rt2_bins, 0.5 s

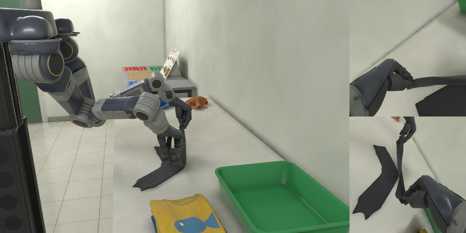R 441 -127 923, 0 0 -100, 74 67 0, 0, tips 12 49 122, 21 45 124, 2 54 128, -13 46 122, -28 49 110. L 558 174 923, 0 0 -100, -99 -12 0, 0, tips 15 -43 125, 22 -53 126, 5 -52 126, -13 -47 122, -27 -49 109. Base. Camera 300 -1071 1377, 17 94 -31, 98 -18 -1

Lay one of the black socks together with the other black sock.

0 95 141 91 128 128 128 255 128 128 128 128 128 128 128 128 128 128 128 128 128 128 128 94 141 91 128 128 128 255 128 128 128 128 128 128 128 128 128 128 128 128 128 128 128 128 128 128
